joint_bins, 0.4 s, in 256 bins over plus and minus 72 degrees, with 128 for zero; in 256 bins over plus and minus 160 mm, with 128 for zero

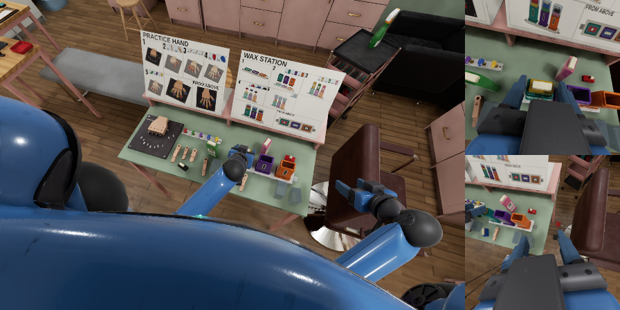R joints 32 -16 144 33 -99 -41, 396 -271 300, 62 25 -74, 38 -93 0, 60. L joints -27 -13 111 -23 -56 32, 490 91 155, 74 -1 -67, 0 -100 1, 64. Torso joints 796. Base. Camera 91 19 902, 43 14 -89, 31 -95 0

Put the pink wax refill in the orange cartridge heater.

128 128 127 128 128 128 161 129 142 123 147 124 101 141 128 128 128 128
